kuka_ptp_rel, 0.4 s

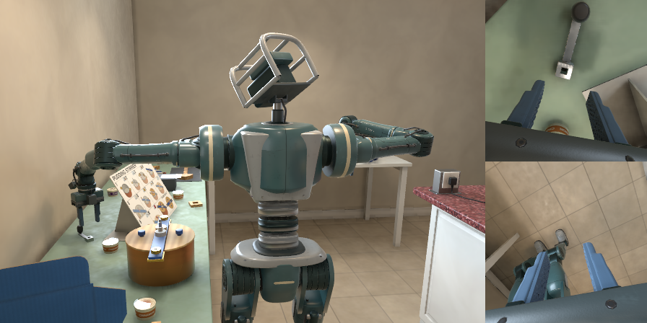R joints 102 84 -91 121 -83 98 54, 348 -365 250, 0 0 -100, -27 -96 0, 43. L joints 96 87 -120 64 101 -69 12, 326 679 86, 0 0 -100, 62 -78 0, 53. Torso joints 488. Base. Camera -1197 266 654, 97 -12 -22, -12 -99 1

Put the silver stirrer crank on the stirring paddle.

L: PTP_REL {A1 -5.92, A2 -4.18, A3 -2.10, A4 -6.40, A5 7.57, A6 5.30, A7 -5.29}
